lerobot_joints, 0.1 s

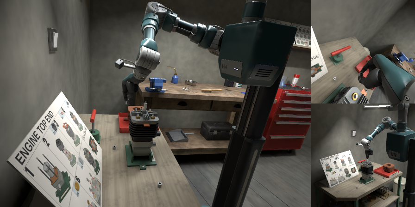R joints 107 18 -128 107 -99 89 -24, 494 -94 1028, 0 -1 -100, 35 -94 1, 1, tips 16 36 124, 16 58 125, 6 45 62, -11 43 56, -22 41 51. Torso joints 819. Base. Camera 574 645 1265, -26 -92 -30, -97 23 12
{"j1.pos": 107.2, "j2.pos": 18.0, "j3.pos": -127.9, "j4.pos": 106.6, "j5.pos": -99.0, "j6.pos": 88.7, "j7.pos": -24.3, "grip.pos": 1, "thumb_x.pos": 15.6, "thumb_y.pos": 35.5, "thumb_z.pos": 123.8, "index_x.pos": 16.3, "index_y.pos": 58.4, "index_z.pos": 124.9, "middle_x.pos": 6.3, "middle_y.pos": 45.3, "middle_z.pos": 62.4, "ring_x.pos": -10.5, "ring_y.pos": 42.5, "ring_z.pos": 55.5, "little_x.pos": -22.2, "little_y.pos": 41.4, "little_z.pos": 50.9, "t1.pos": 818.5, "forward.pos": 0.0, "left.pos": 0.0, "turn_left.pos": 0.0}

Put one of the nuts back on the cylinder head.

{"j1.pos": 109.3, "j2.pos": 21.5, "j3.pos": -129.2, "j4.pos": 115.5, "j5.pos": -111.9, "j6.pos": 82.2, "j7.pos": -36.9, "grip.pos": 0, "thumb_x.pos": 17.2, "thumb_y.pos": 47.6, "thumb_z.pos": 119.8, "index_x.pos": 17.7, "index_y.pos": 47.0, "index_z.pos": 120.8, "middle_x.pos": 6.3, "middle_y.pos": 45.3, "middle_z.pos": 63.2, "ring_x.pos": -10.7, "ring_y.pos": 42.8, "ring_z.pos": 55.2, "little_x.pos": -21.7, "little_y.pos": 41.4, "little_z.pos": 50.9, "t1.pos": 818.6, "forward.pos": 0.0, "left.pos": 0.0, "turn_left.pos": 0.0}
